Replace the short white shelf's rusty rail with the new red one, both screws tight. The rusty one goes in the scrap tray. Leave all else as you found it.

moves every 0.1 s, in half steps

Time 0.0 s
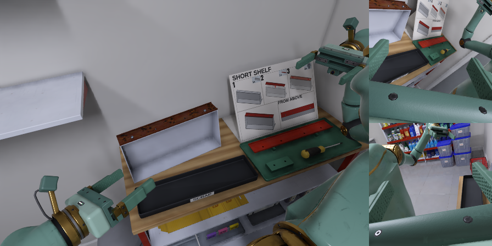C541 R583577381418506443443503582110e644640391 L465599322562517576575460448110e467637238

L500500500500500500488
L508500502497500499500
L519502510491500496488
R502498499 L542506522479502491500
L568512535469502485487
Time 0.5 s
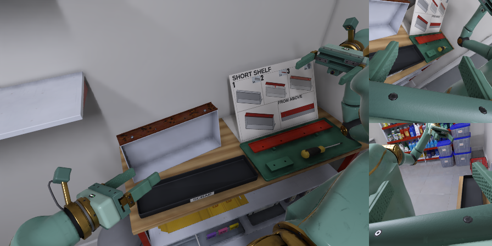C541 R583577381418506443443503582110e644640391 L472600326564523574573451452073e466636238

L590516546458500482500
L605518553450500480488
L606516555448498481500
L597514551452496483500
L587512545458496487500
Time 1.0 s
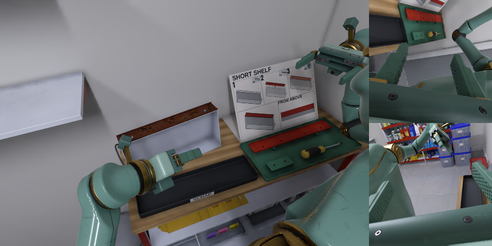C541 R583577381418506443443503582110e644639391 L496604338567541562564427478061e456620242

L564508533469496490500e468394516
L539506521480494493500e483442523
L529504518485496494500e486492533
L529502518485496494500
L530502517485496497500
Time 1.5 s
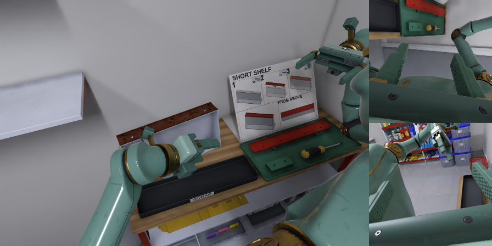C541 R583577381418506443443503582110e644639391 L508607345568549554559419499061e450607250

L530502517485498497500e492540564
L530502517486498496500e495534565
L548508524476494495500e496526587
L577514535462490494500e500520626
L582512537462490494500
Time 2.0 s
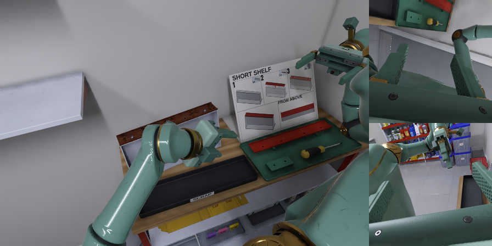C541 R583577381418506443443503582110e643639392 L522609352568558545555419521061e449616274

L565510526470492496500
L536504512483494498500
L514500501
hold
hold
hold
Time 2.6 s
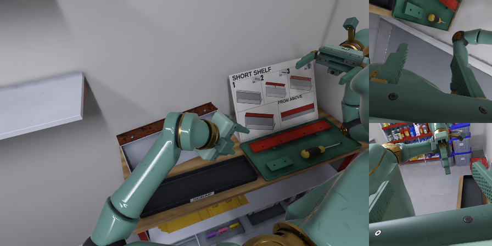C541 R583577381418506443443503582110e644639391 L529610355567562541553421532061e451615288

B502504496
B507514487
B513526475
B518537465
B522545458
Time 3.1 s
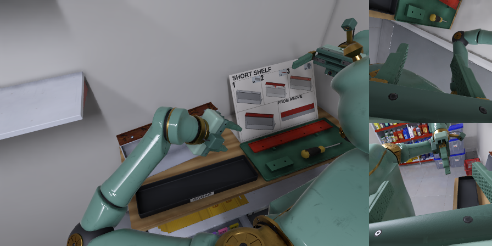C541 R580577381415506448448503585110e639640387 L525610358569562537555421529061e440615297

B524548455
B524547456
B521541461
B516532469
B509520481
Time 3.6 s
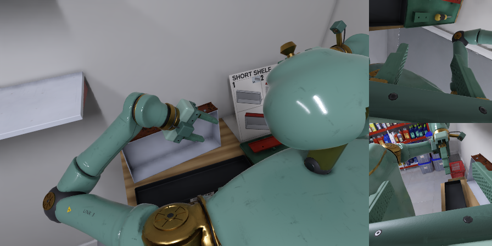C541 R568577382408506461461503592110e629639379 L510610367574562526558421520061e419615319

hold
hold
hold
hold
R497500499
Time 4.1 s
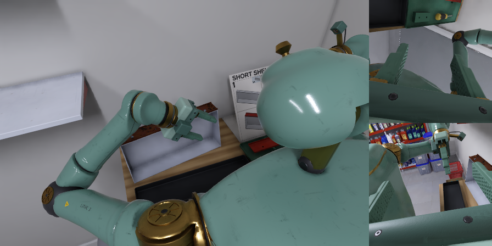C541 R567577382407506463463503593110e628639378 L508610369575562525559421519061e417615321

hold
hold
L500500500
hold
hold
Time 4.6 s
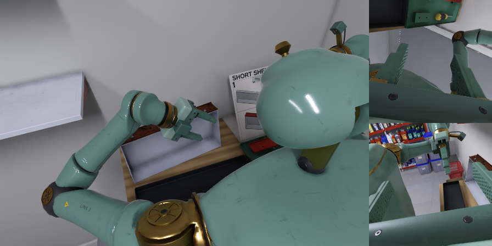C541 R567577382407506463463503593110e628640378 L508610369575562525559421519061e417616321

R501496497 L501496497
R501486497e527480492 L501486497e501486497
R501472497e547458481 L501472497e502472495
R503460494e547442478 L503458496e504458491
R502450495503500501500e540434482 L503450496e505450493
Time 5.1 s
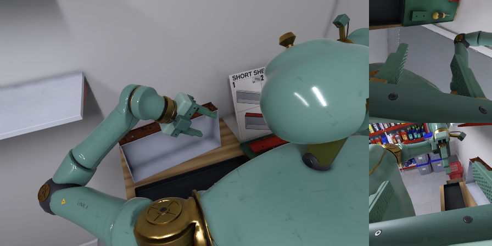C541 R567571381407506463463503593110e636632376 L509605368575562525559421519061e418610320

R499444498e533430486 L499444498e504446495
R500450500e526438485 L500452500e503450494
R502454499e522444486 L500456500e505454493
R502458499e517446486 L500458500e504456491
R500456500e517444486 L499456498e504454491
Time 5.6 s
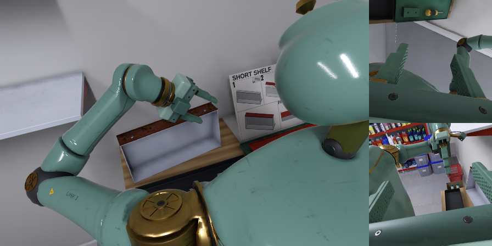C541 R567558381407506463463502593110e642615372 L509592368575562525559421519061e419597318

R500456500e517444486 L501456497e502454492
R500458500e516444488 L500458500e503454494
R500460500e516446488 L501458502e503456494
R499462503e517446486 L500462500e503458494
R499470503498500501500e518452483 L500472500e502462487
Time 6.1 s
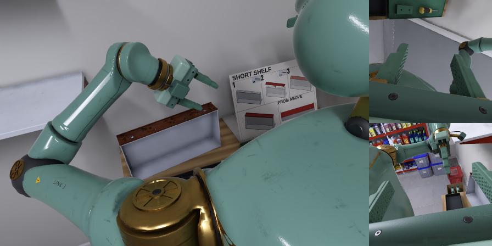C541 R567548382407506463463502593110e647600369 L509581368575562525559421519061e420585316

Re516470487 L500486500
hold
hold
hold
hold
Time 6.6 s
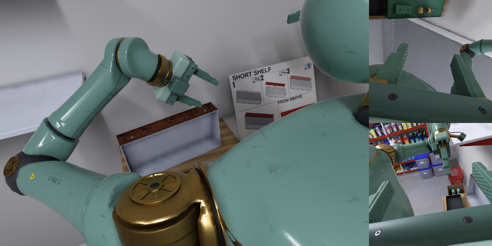C541 R567546382407506463463503593110e649596367 L508579369575562525559421519061e420582315

R506510499501500497485
R515528503502500495469
R529554507503502489500
R541578512506502485485
R551600513508502482500
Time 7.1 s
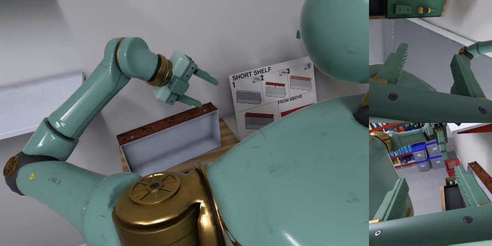C541 R573557384408513464464503593064e655597361 L508579369575562525559421519061e420582315

R556612514508502477485
R559618515509502475500
R562620516510502476500
R562620516510502476500
R562620516509502475500
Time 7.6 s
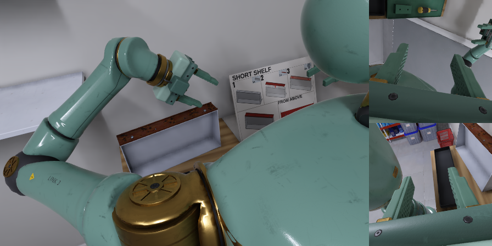C541 R588588387411534468467502594049e668595345 L509579368575562525559421519061e420582315

R560620517509502475500
R560618517510502476500
R562618516510502476500e512492480
R562618516509502475500
R560620517507502476500
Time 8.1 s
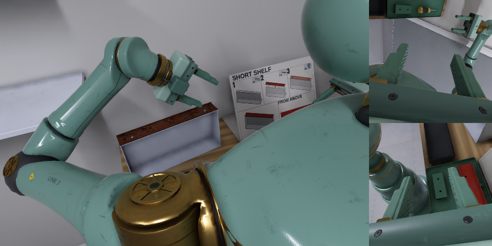C541 R605621391420554473469501595049e673591338 L509579368575562525559421519061e420582315

R561620519508504477500
R560618517510504476500
R559612515510502476500
R552596515507502480500
R539574513505502484500
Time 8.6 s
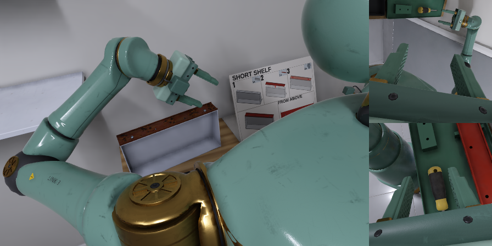C541 R621651395432571479471501596049e672595338 L509579368575562525559421519061e420582315

R523548508505502488500
R512522505
R505508502
hold
hold
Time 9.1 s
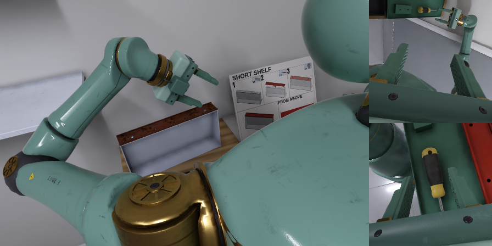C541 R625658396436574481472500596049e671597339 L509579368575562525559421519061e420582315

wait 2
R499498498
hold
R499498498
hold
R500498500
hold
R500500500
R497508499
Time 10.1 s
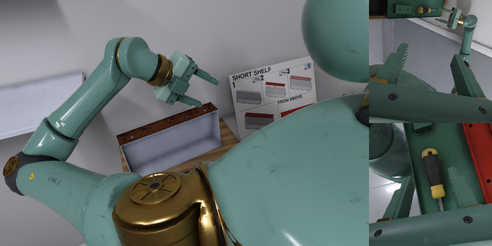C541 R624658396436574481472500596049e671596339 L509579368575562525559421519061e420582315

R495520498500498500500
R493538499500496500500e482528505
R493552499500494500500e477536508
R492556498e476534511
R495552498500496500500e478528510
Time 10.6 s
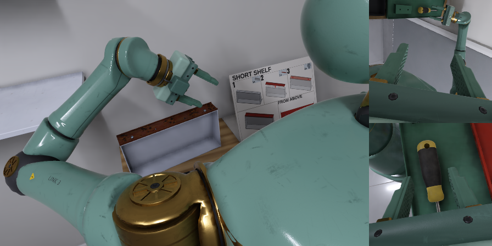C541 R622670396436574479468500595049e666603341 L509579369575562525559421519061e420582315

R497544499
R498536501
R500524500
R500514500
hold
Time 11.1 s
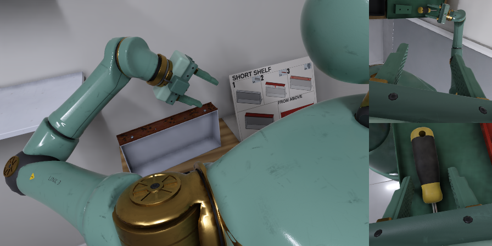C541 R622677396437574478467500595049e662608342 L509579368575562525559421519061e420582315

hold
R502498499500500500460
R502498499500500500460
R500500500500500500465
hold
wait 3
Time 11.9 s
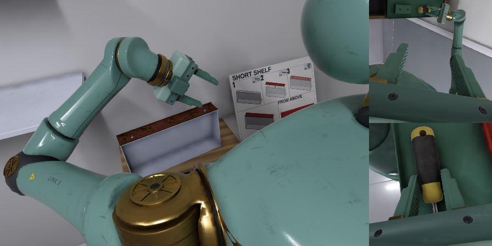C541 R622677396437574478467500595029e662608343 L509579368575562525559421519061e420582315

R500490500 L504512503
R500478500 L509528504
R499460498 L520552507
R494444497 L528568509
R480438493499500503500 L527570508
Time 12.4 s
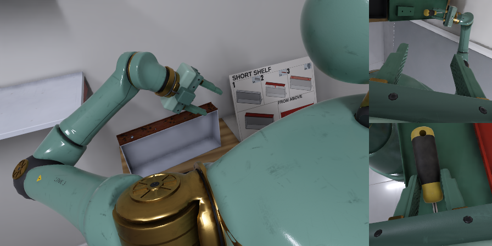C541 R622670396437574478467500595029e666604341 L513589370575562525559421519061e422587315

R459440488498500508500 L522558506
R434442484496500514500 L512536505
R414442482495500516500e493514492 L504516503
R402442477494500517500
R397442475493500520500
